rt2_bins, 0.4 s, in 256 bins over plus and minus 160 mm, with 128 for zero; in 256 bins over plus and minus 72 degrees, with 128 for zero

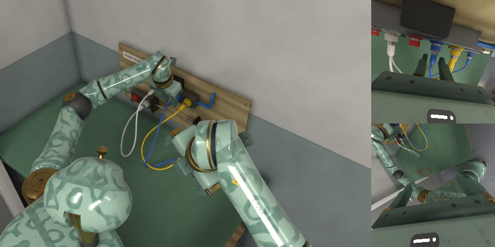R 329 -29 1326, 12 52 -85, 4 -86 -52, 110. L 625 432 1028, 28 9 -96, 29 -96 0, 28. Base. Camera 8 -418 1943, 45 55 -70, 79 -61 2

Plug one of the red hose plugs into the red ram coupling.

0 128 128 128 128 128 128 0 122 129 138 128 128 128 189 128 128 128
